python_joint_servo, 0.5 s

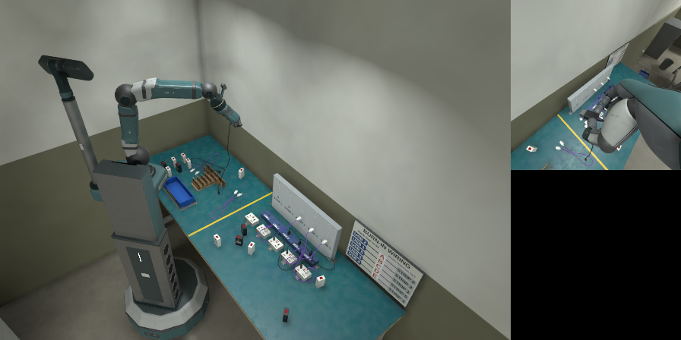R joints 71 -3 99 55 54, 249 -446 639, 49 7 -87, -39 -87 -29, 4, tips 19 33 107, 18 58 109, 6 45 63. Torso joints 819. Base. Camera -1210 -834 1617, 75 14 -65, 20 -98 1
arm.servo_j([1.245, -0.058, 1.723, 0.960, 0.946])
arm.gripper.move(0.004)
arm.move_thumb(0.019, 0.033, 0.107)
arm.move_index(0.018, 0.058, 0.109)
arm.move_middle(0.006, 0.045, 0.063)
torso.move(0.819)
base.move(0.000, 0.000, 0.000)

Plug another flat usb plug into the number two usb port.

arm.servo_j([1.420, 0.060, 1.657, 0.713, 0.927])
arm.gripper.move(0.000)
arm.move_thumb(0.021, 0.061, 0.087)
arm.move_index(0.024, 0.032, 0.088)
